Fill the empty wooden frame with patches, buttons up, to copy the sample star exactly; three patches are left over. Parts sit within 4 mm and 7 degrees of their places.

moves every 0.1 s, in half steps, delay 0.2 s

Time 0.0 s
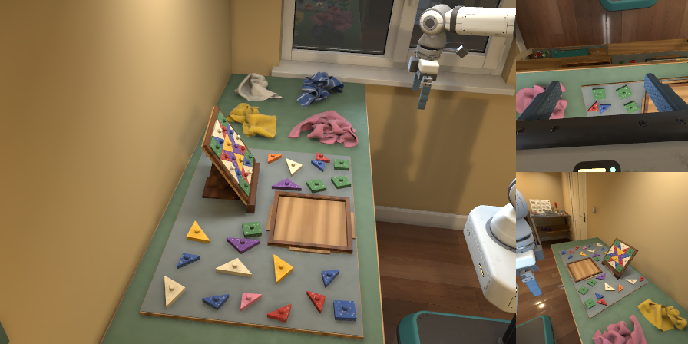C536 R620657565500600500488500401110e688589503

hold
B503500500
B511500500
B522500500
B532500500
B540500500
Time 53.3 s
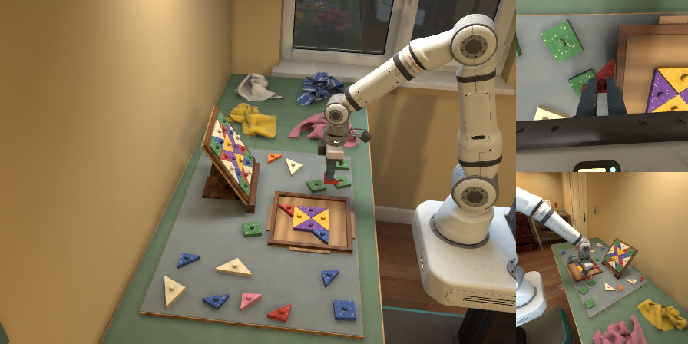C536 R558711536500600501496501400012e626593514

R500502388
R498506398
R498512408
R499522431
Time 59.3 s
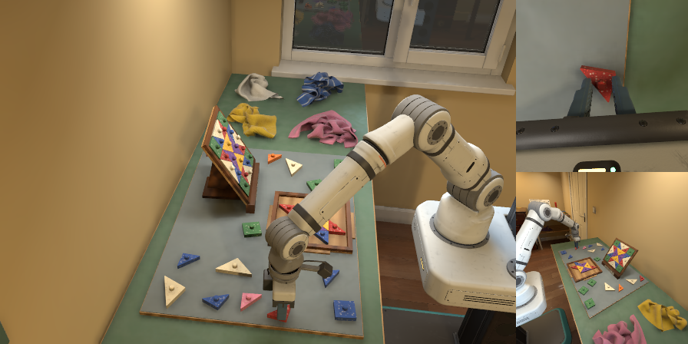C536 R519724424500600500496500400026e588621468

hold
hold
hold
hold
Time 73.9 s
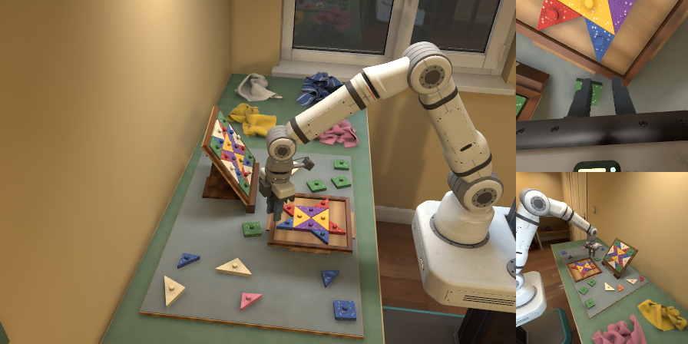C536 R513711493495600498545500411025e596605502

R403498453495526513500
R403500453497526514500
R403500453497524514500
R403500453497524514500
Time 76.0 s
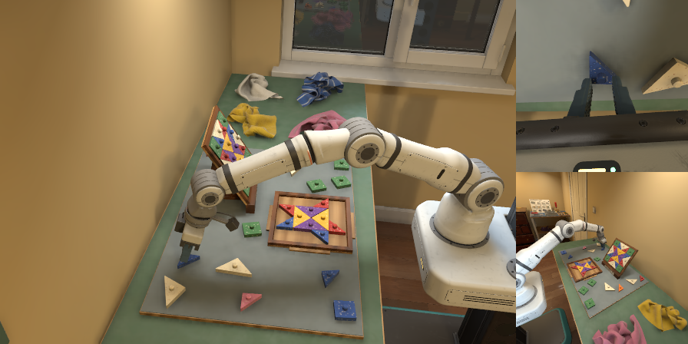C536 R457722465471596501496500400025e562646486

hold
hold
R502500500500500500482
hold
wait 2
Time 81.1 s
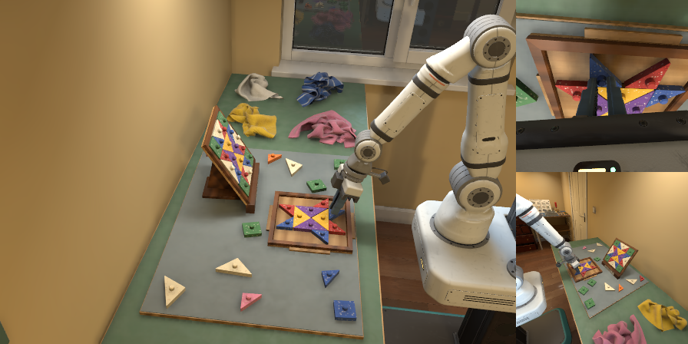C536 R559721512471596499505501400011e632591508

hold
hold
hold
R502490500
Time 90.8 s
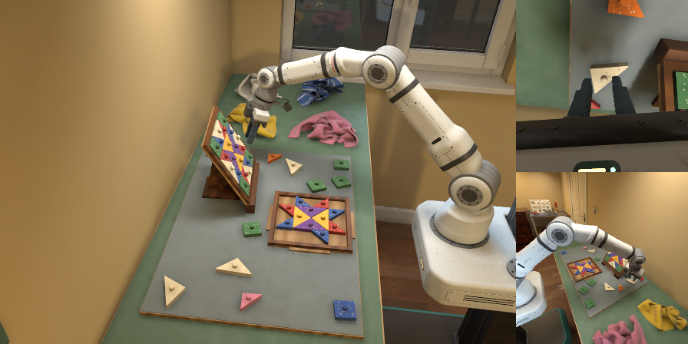C536 R492710592469595495514500401026e585626548

R402510501502524513500
R420516491502520511500
R442524487502514509500
R465522489501508506500
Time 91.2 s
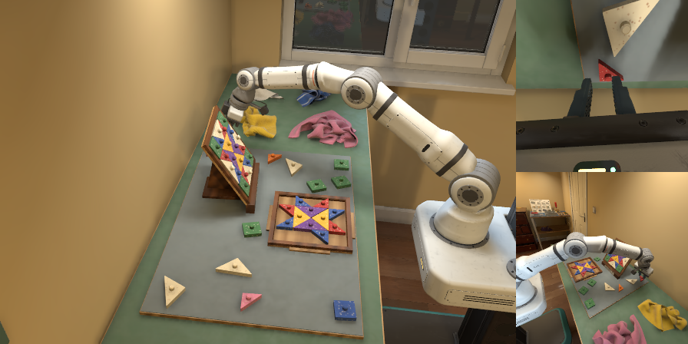C536 R470712597460592502495500400026e573643551

R485510493
hold
hold
R500500500
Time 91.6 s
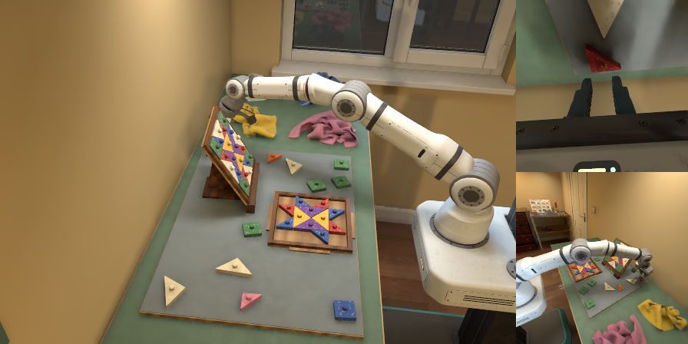C536 R462716595457590505488500401026e569651550

hold
R500500500500502500500
hold
hold
R500516500
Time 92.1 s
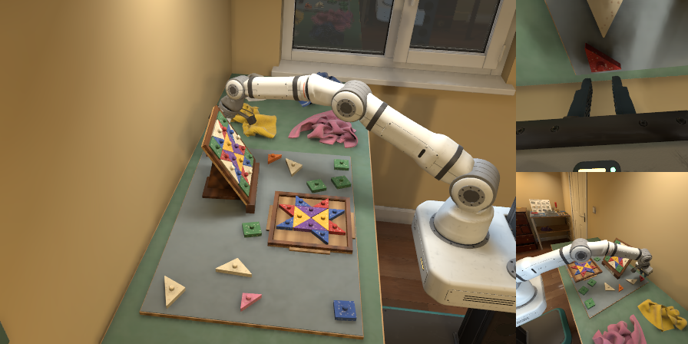C536 R462716595457590505487500401026e569651550

R500532502
R500534502
R500522502
R500508500
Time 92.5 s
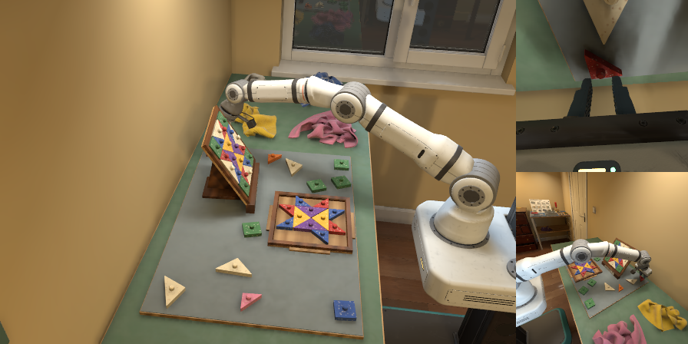C536 R461720595457590505487500401026e568652550

hold
hold
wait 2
R502500500500500500482
hold
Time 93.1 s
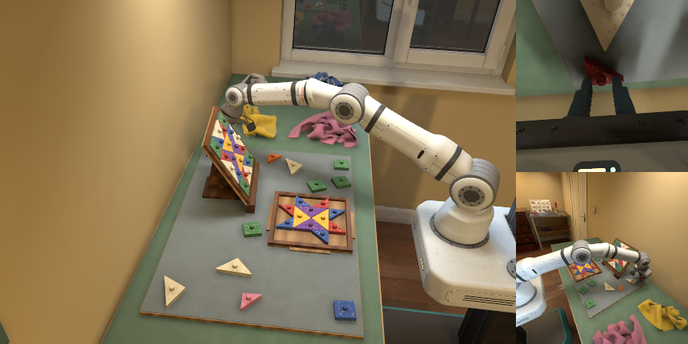C536 R461722596457590506487500401026e568653550

hold
hold
hold
hold
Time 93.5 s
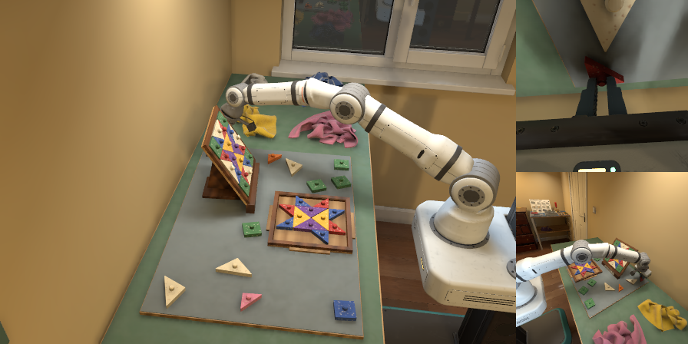C536 R461722596457590506487500401012e568653550

R500494500
R500474500
R504452501
R522446504
R545456511
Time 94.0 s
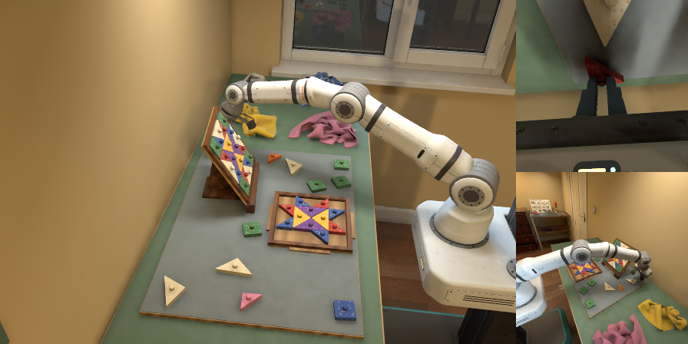C536 R461719596457590505487500401012e568652550

R569468513
R587482513
R600490507
R606496500
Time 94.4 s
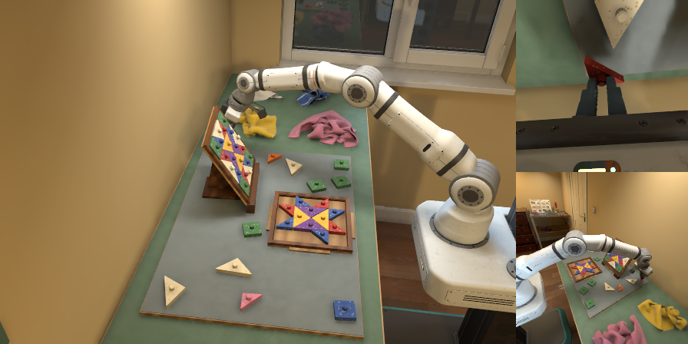C536 R473710598456590506487500401012e575640550

R604498488
R603498475
R598498460
R590500446
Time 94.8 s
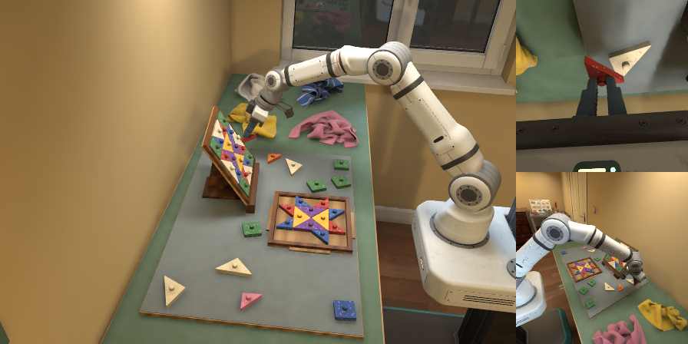C536 R495710597456590506487500401012e589621547

R580500434
R572500424
R562500414
R551500406
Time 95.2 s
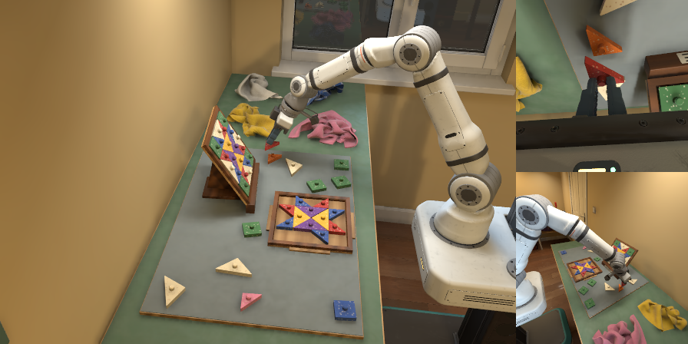C536 R514710585456590506487500401012e603608540

R542500402
R534498399500500500500
R528498398
R522500396
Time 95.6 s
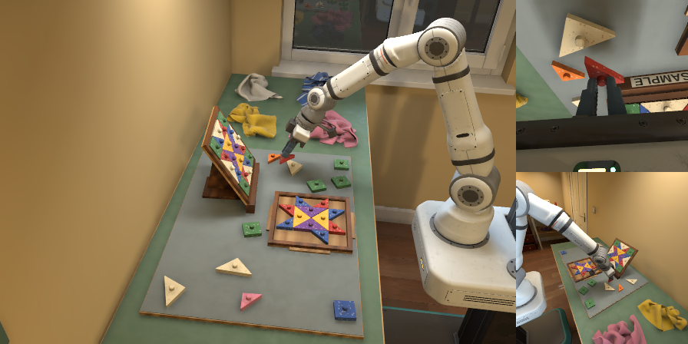C536 R525710565457590506486500401012e613599528

R516500395498502500500
R513500394
R509498394
R507498393
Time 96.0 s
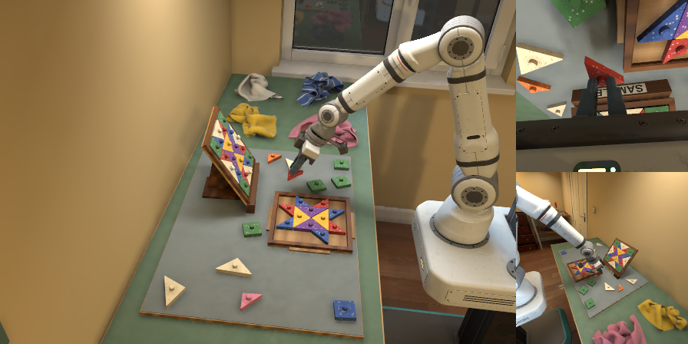C536 R530710543457590507485500401012e620595518

R505500393
R501500392
R498500394
R496502393
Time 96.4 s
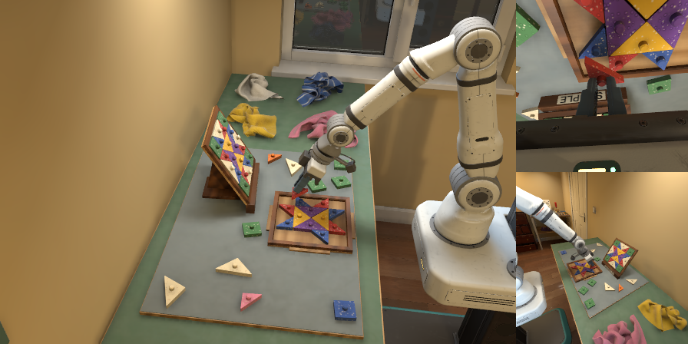C536 R532710520457590507485501401012e624593510

R495508401
R495514413
R496522436
R496524456
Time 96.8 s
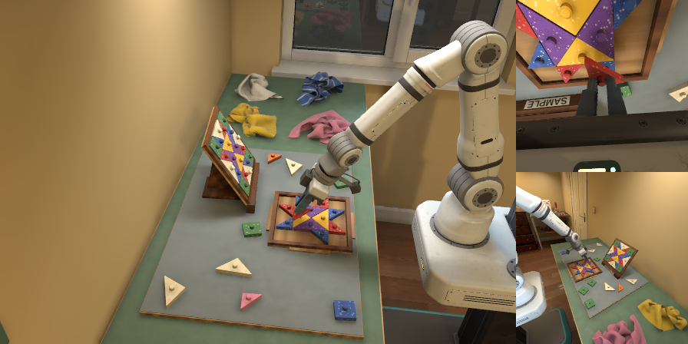C536 R532711498457590507485501401012e623593503

R498516477500502500500
R500506492
hold
hold
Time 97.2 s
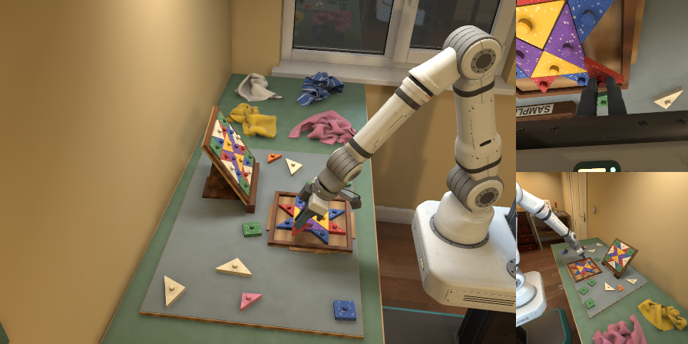C536 R531715490457590507485500401012e619595500

hold
R500498502501498504500
R502496502501498506500
R502498500501498506500
hold
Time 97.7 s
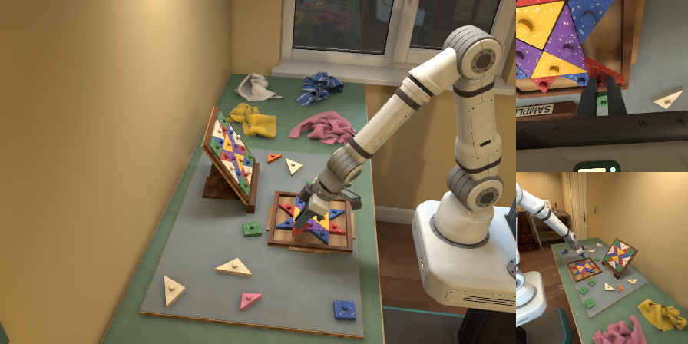C536 R531715490456589507485500401012e619595499

R500502500500500502500
R500502500500500502500
R502500500
hold
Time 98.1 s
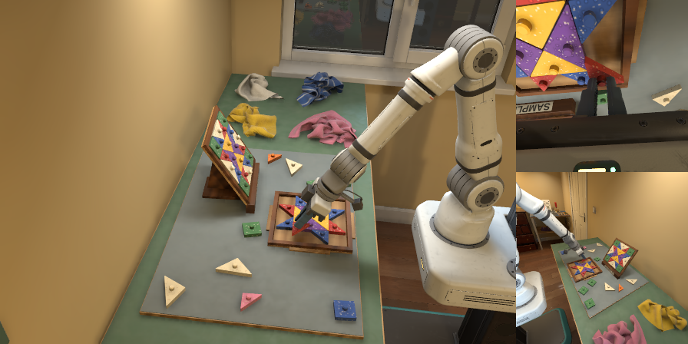C536 R531715490453588507486500401012e620594500

hold
hold
R500512500500498500500
R500524502
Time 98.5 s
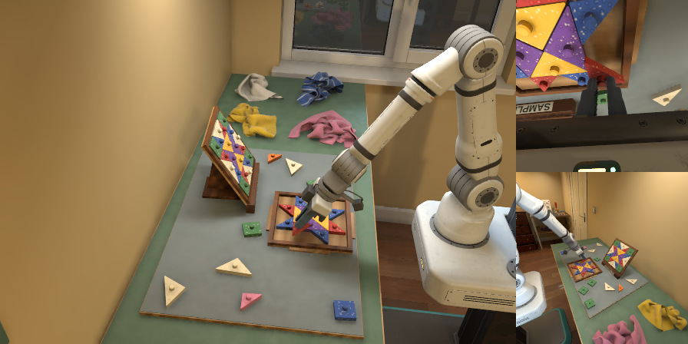C536 R532715490453588507486500401012e620594500

R499526504500498500500
R501524504
R502516502
R502512502
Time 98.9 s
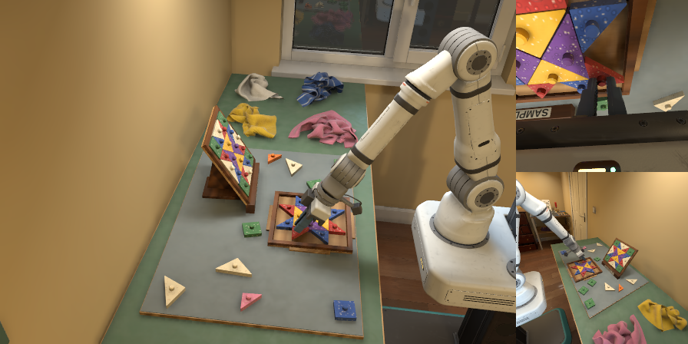C536 R531719490453588506487500401012e617595499

hold
hold
hold
R500502500500500500514
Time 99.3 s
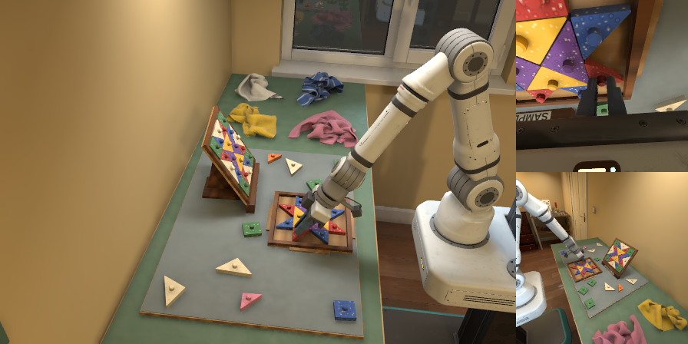C536 R532721491452588506487500401012e615596499

hold
hold
hold
R500496500
R500482500
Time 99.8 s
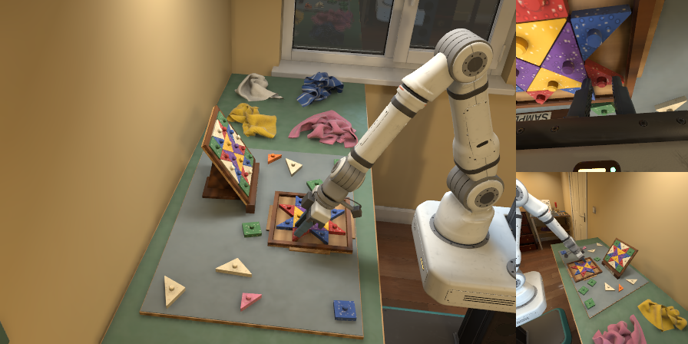C536 R532721491452588506487500401026e614596499

R498466500
R483456491500498498500
R464456477500494498500
R442470462500490498500
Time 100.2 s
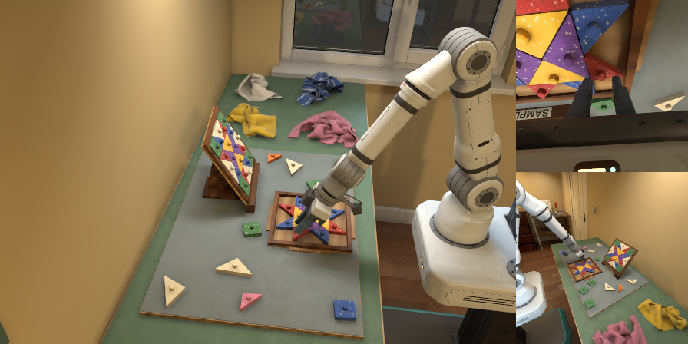C536 R532718491452588506487500401026e617595499

R428484453501488496500
R417492447499488496500
R413496446498486498500
R413498446500486498500
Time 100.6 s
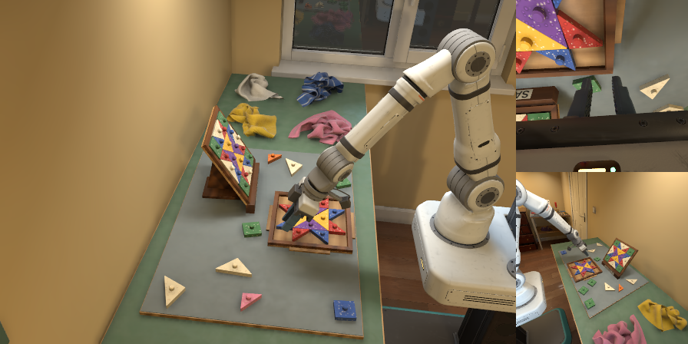C536 R520711483454589504494501400026e614597498

R413498444501486496500
R413500444499486496500
R415500447498486498500
R415500447500486498500
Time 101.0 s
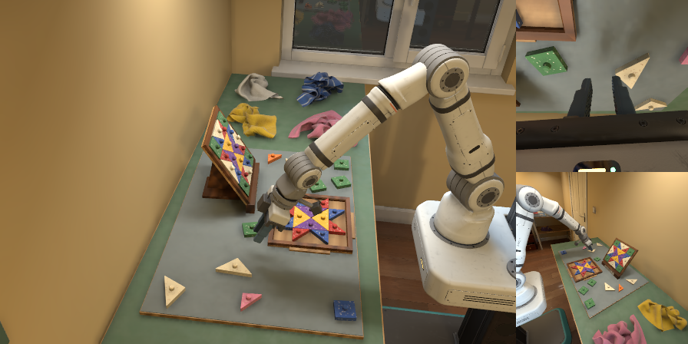C536 R501710471457590499504501400026e600604492

R415500445500486498500
R413502444500486498500
R413500446500488498500
R415500447500488498500
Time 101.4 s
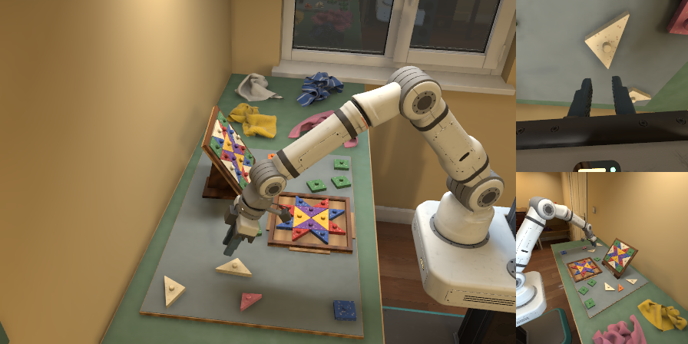C536 R483710459459591495514500401026e586615487

R415502447500486498500
R420508452500488498500
R429514456500490498500
R447520467500492500500
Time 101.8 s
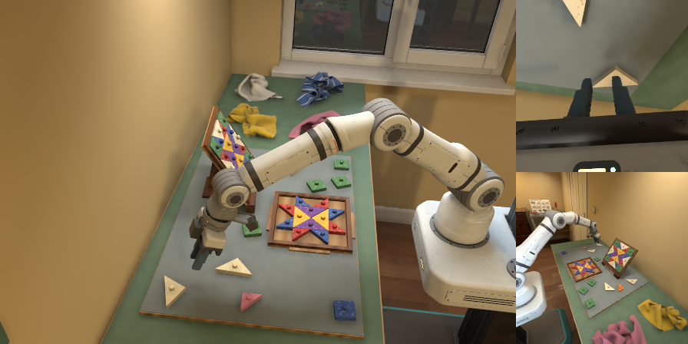C536 R464711447463592491524501403026e571633481

R465524479498494502500
R482516490
hold
hold
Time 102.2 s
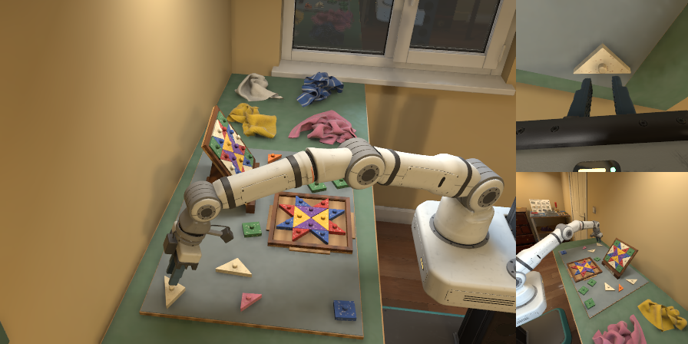C536 R453715439465593489530500405026e561655476

R500498500
hold
hold
R500516500
R500532500
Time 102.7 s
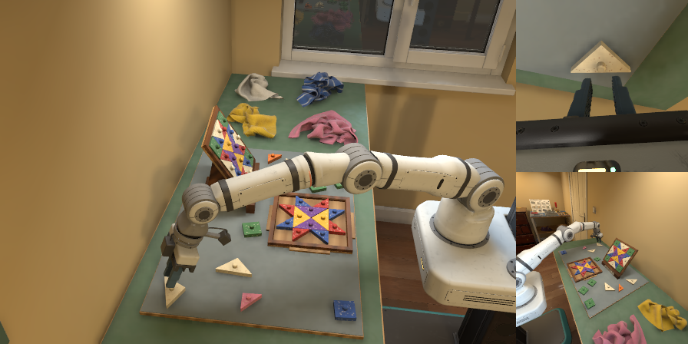C536 R451716439464593488531500405026e560657476

R500534500
R500520500
R500508500
R500502500
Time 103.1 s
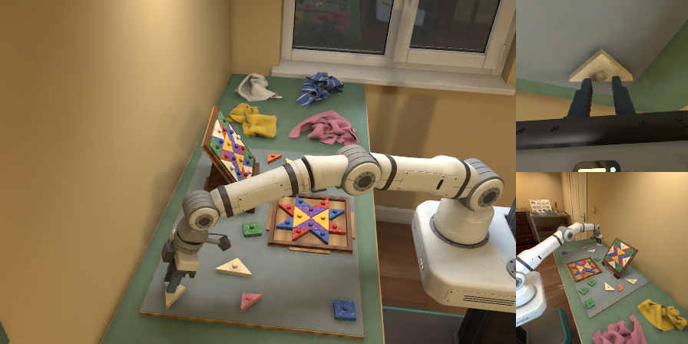C536 R451721439464593488530500405026e560658476

hold
hold
hold
hold
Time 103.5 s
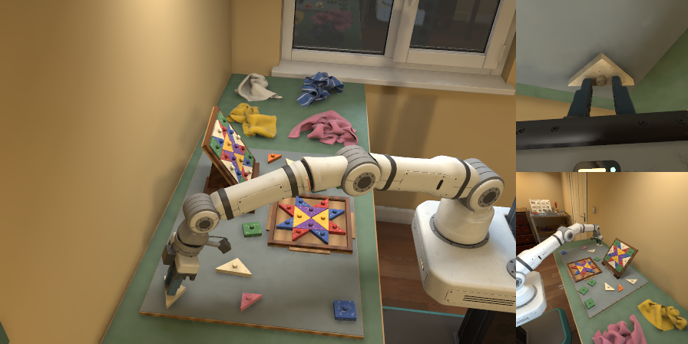C536 R451723439464593488530500405026e560658476

R500500500500500500482
hold
hold
hold
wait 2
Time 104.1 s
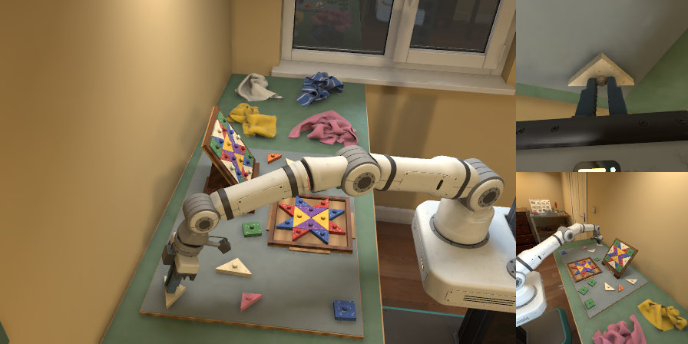C536 R451723439464593488530500405012e560659476

R500484500
R502460500
R511446508
R524450523500502500500
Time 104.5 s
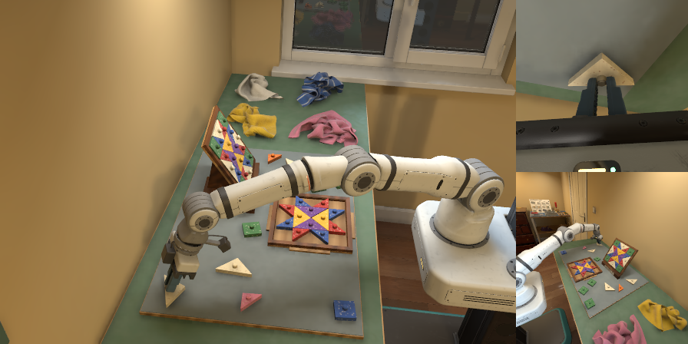C536 R451720439464593488530500405011e560658476

R541462541500506500500
R558474556500508498500
R569486566500508498500
R574494571502510498500
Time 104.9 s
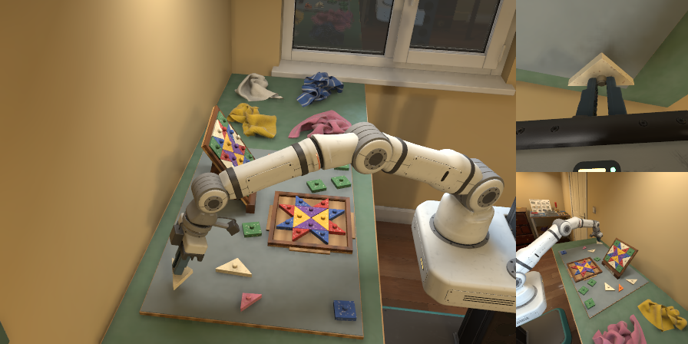C536 R458711445464593489528500404011e565645479

R575498574502510498500
R578498572500510500500
R577498576500510498500
R577498574500510498500
